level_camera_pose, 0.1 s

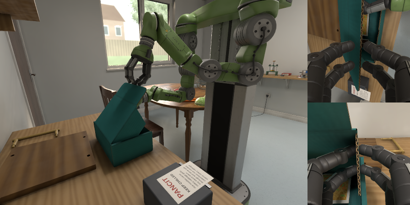R -202 208 666, -82 9 -57, -57 1 82, 0, tips 18 -9 143, 18 7 142, -18 7 143, -18 -7 142. L -82 87 613, -34 91 -23, 76 41 51, 12, tips 18 14 146, 18 -14 146, -18 -14 147, -18 14 146. Base. Camera 352, -1 28 96, 100 4 0
R450552416418509443443501582000t500500500i500500500m500500500r500500500 L479522403466591477576541551012t500500500i500500500m500500500r500500500 B500500500

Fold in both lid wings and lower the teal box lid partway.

R450553417418509444444500583000i500499499m500499499r500501500 L479525402466591477576541551012
